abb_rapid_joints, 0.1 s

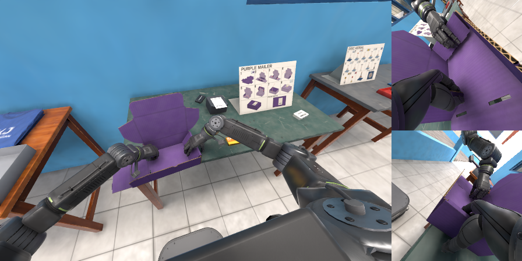R joints 42 40 -53 91 88 -68 -58, 483 -122 809, 0 5 -100, -1 100 5, 68, tips 13 4 106, 17 83 106, 3 86 106, -10 82 102, -23 82 89. L joints 41 39 -61 103 49 -51 -18, 513 89 798, 25 10 -96, -39 92 -1, 0, tips 14 -34 104, 17 -44 104, 3 -42 105, -10 -41 101, -23 -43 91. Torso joints 704. Base. Camera 130 -22 1374, 65 -19 -74, -27 -96 0
T_ROB_R: MoveAbsJ [41.9,40.1,-53.1,90.7,88.4,-67.7,-58.4], vmax, fine, tool0;
T_ROB_R: g_MoveTo 67.8;
T_ROB_R: Set_thumb [12.8,3.7,106.1];
T_ROB_R: Set_index [17.5,82.7,106.3];
T_ROB_R: Set_middle [3.3,85.6,105.8];
T_ROB_R: Set_ring [-10.2,81.9,101.6];
T_ROB_R: Set_little [-23.1,81.8,89.0];
T_ROB_L: MoveAbsJ [41.0,39.3,-61.3,102.5,49.2,-51.5,-17.5], vmax, fine, tool0;
T_ROB_L: g_MoveTo 0.0;
T_ROB_L: Set_thumb [14.3,-34.1,103.8];
T_ROB_L: Set_index [17.2,-44.0,104.3];
T_ROB_L: Set_middle [2.7,-42.1,104.8];
T_ROB_L: Set_ring [-9.8,-41.0,101.1];
T_ROB_L: Set_little [-23.0,-42.7,91.0];
Set_torso [704.4];
Set_base [0.0,0.0,0.0];

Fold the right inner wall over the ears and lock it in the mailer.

T_ROB_R: MoveAbsJ [42.1,39.8,-53.2,90.1,88.7,-68.1,-59.2], vmax, fine, tool0;
T_ROB_R: g_MoveTo 67.0;
T_ROB_R: Set_thumb [12.9,3.7,106.1];
T_ROB_R: Set_index [17.3,82.0,106.2];
T_ROB_R: Set_ring [-10.0,80.1,101.9];
T_ROB_R: Set_little [-23.2,81.7,89.1];
T_ROB_L: MoveAbsJ [40.9,39.4,-61.3,102.6,49.0,-51.5,-17.3], vmax, fine, tool0;
T_ROB_L: Set_thumb [16.3,-63.1,87.8];
T_ROB_L: Set_index [16.2,-25.0,94.3];
T_ROB_L: Set_middle [4.7,-30.3,97.1];
T_ROB_L: Set_ring [-9.7,-38.0,99.1];
T_ROB_L: Set_little [-22.9,-41.8,91.3];
Set_base [0.2,0.0,0.0];
